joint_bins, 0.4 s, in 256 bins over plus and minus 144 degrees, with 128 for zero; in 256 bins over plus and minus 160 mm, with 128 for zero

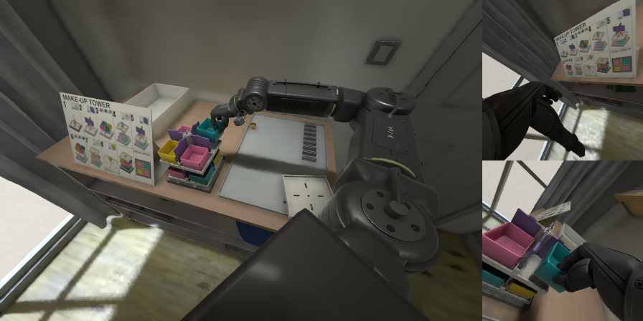R joints 89 76 -89 115 76 -43 19, 530 -270 201, 18 9 -98, 88 44 20, 0, tips 15 32 104, 22 42 105, 7 42 104, -9 36 47, -18 35 43. L joints -24 127 30 118 89 -50 57, 504 264 288, 0 0 -100, -100 0 0, 81, tips 13 10 103, 18 -89 104, 3 -90 105, -11 -90 102, -24 -88 86. Torso joints 738. Base. Head -38 49. Camera 115 -48 565, 52 -40 -76, -61 -79 0

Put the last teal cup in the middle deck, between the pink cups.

128 126 128 126 134 128 121 0 128 128 128 128 128 128 128 128 128 128 128 128 128 128 128 128 128 128 128 128 128 128 255 128 128 128 128 128 128 128 128 128 128 128 128 128 128 128 128 128 128 128 128 128
